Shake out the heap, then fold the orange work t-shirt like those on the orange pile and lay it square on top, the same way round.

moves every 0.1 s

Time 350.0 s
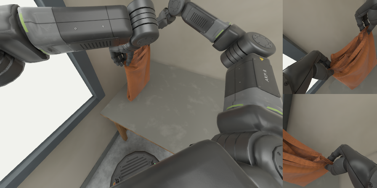C551 R507560394486599510419483556002t517534625i521553626m508549626r488547622l472549609e584538322 L482560344496598520567517428001t514463625i520446626m505448626r487453621l472451610e429519282 E478548

B486489500
B479485500
B472480500
B466475500
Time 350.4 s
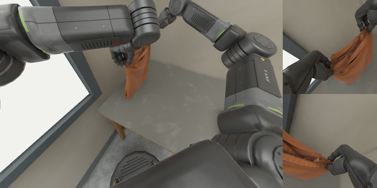C551 R508560394486599510419483556002t517534625i521553626m508549626r488547622l472549609e586537321 L483560343496598520567517428001t514463625i520446626m505448626r487453621l472451610e430518281 E478548

B462471500
B458468500
B453465501
B449462501
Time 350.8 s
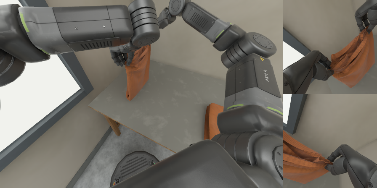C551 R508560394486599510419483556002t517534625i521553626m508549626r488547622l472549609e585538321 L483560344496598519567517428001t514463625i520446626m505448626r487453621l472451610e430519281 E478548

B447460500
B444458500
B442457500
B441456500
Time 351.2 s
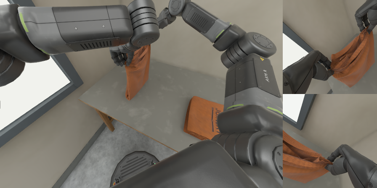C551 R507560394486598510419483556002t517534625i521553626m508549626r488547622l472549609e585538322 L482560344496598520567517428001t514463625i520446626m505448626r487453621l472451610e429519282 E478548

B441456500
B443457501
B444458501
R498499499 B446459500
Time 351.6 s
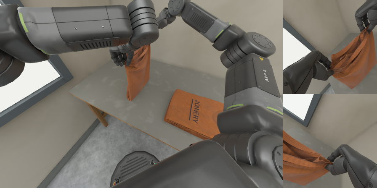C551 R507560395486598510419483556002t517534625i521553626m508549626r488547622l472549609e584538322 L482560344496598520567517428001t514463625i520446626m505448626r487453621l472451610e429519282 E478548

B449461500
B452464500
B456468500
B461471500
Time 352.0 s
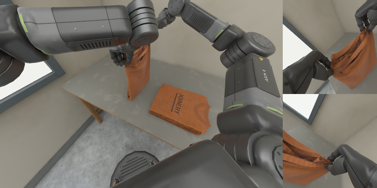C551 R507560395486598510419483556002t517534625i521553626m508549626r488547622l472549609e583538322 L482560344496598520567517428001t514463625i520446626m505448626r487453621l472451610e428519282 E478548

B467475500
B472479501
B478484500
B484488500
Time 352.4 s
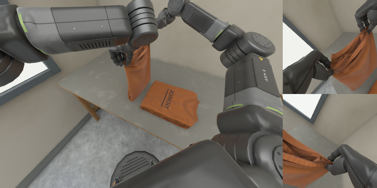C551 R507560395486598510419483556002t517534625i521553626m508549626r488547622l472549609e583538323 L481560344496598520567518428001t514463625i520446626m505448626r487453621l472451610e428519282 E478548

B491493500
hold
hold
B500500500
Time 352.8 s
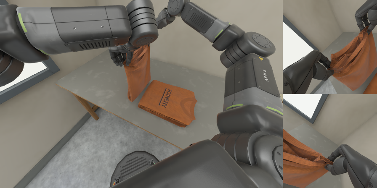C551 R507560395486598510419483556002t517534625i521553626m508549626r488547622l472549609e583538322 L482560344496598520567517428001t514463625i520446626m505448626r487453621l472451610e428519282 E478548

hold
hold
hold
hold
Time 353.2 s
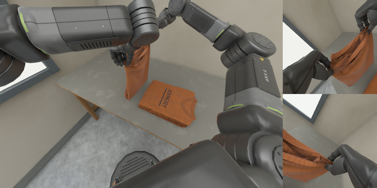C551 R507560394486598510419483556002t517534625i521553626m508549626r488547622l472549609e584538322 L482560344496598520567517428001t514463625i520446626m505448626r487453621l472451610e429519282 E478548

hold
R497499499 L497499499
R497499499 L497499499 B499499500
R496498500 L496499500 B497497500
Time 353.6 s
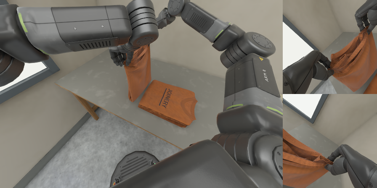C551 R507560395486599510419483556002t517534625i521553626m508549626r488547622l472549609e584538322 L482560344496598520567517428001t514463625i520446626m505448626r487453621l472451610e429519282 E478548

R496498500 L496499500 B496496500
R495498500 L495498500 B495496500
R493498502 L492498501 B495495500
R489498503 L489499503 B494494500
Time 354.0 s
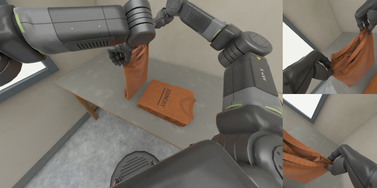C551 R505560396486598510419483556002t517534625i521553626m508549626r488547622l472549609e582537323 L479560345496598520567517428001t514463625i520446626m505448626r487453621l472451610e427519282 E478548

R488499503 L488499504 B493493500
R488499503 L489499504 B492492500
R489498503 L489498502 B491491500
R487498504 L487498503 B490490500
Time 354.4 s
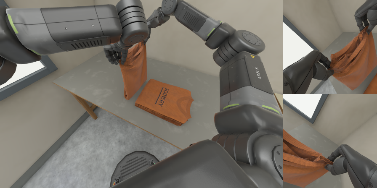C551 R500560397486599510419483556002t517534625i521553626m508549626r488547622l472549609e578537325 L475560347496598520567517428001t514463625i520446626m505448626r487453621l472451610e424520281 E478548

R487499504 L486499504 B489490500
R484498504 L485499505 B489489500
R484498505 L483499505 B489489500
R484498505 L483498505 B489489500
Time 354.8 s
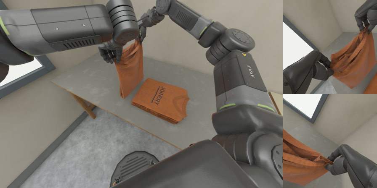C551 R494560400486599510419483556002t517534625i521553626m508549626r488547622l472549609e571537327 L469560349496598520567517428001t514463625i520446626m505448626r487453621l472451610e420520280 E478548

R483499506 L483499506 B488489500
R482498505 L483498505 B488488500
R483497505 L484498505 B488488500
R484498505 L484498505 B488488500
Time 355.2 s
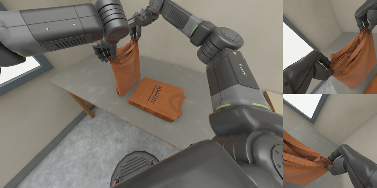C551 R488560403486599510419483556002t517534625i521553626m508549626r488547622l472549609e563536329 L463560352496598520567517428001t514463625i520446626m505448626r487453621l472451610e416521279 E478548

R483499506 L483499506e493499497 B487488500
R483498505 L483499505 B488488500
R484498504 L484498505 B488488500
R484499505 L484499505 B489489500
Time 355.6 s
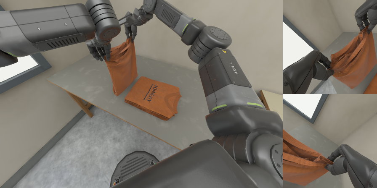C551 R481560406486598510419483556002t517534625i521553626m508549626r488547622l472549609e555536330 L456560355496598520567517428001t514463625i520446626m505448626r487453621l472451610e413522278 E478548

R485499505 L484499505 B489489500
R486498504 L485498504 B490490500
R486498504 L486498504 B490491500
R487498504 L488498503 B491491500
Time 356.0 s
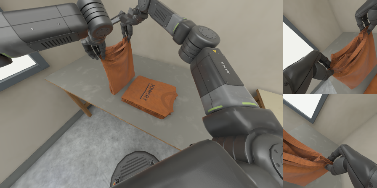C551 R476560409486599510419483556002t517534625i521553626m508549626r488547622l472549609e546536330 L450560358496598520567517428001t514463625i520446626m505448626r487453621l472451610e410523277 E478548

R488498503 L488499503 B491492500
R489499502 L490499503 B492493500
R491499502 L491499502 B493494500
R491498501 L491498501 B494494500
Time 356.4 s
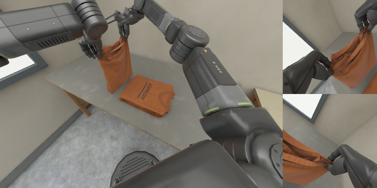C551 R471560411486599510419483556002t517534625i521553626m508549626r488547622l472549609e537535329 L446560360496598520567517428001t514463625i520446626m505448626r487453621l472451610e408524276 E478548

R493498501 L493498501 B495495500
R495498500 L494498501 B496496500
R496498499 L496499500 B498497500
L497499500 B499498500
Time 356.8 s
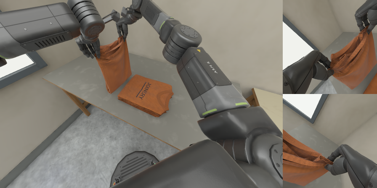C551 R469560412486598510419483556002t517534625i521553626m508549626r488547622l472549609e531535328 L444560361496598520567517428001t514463625i520446626m505448626r487453621l472451610e407524276 E478548

hold
R500499498
hold
hold
hold
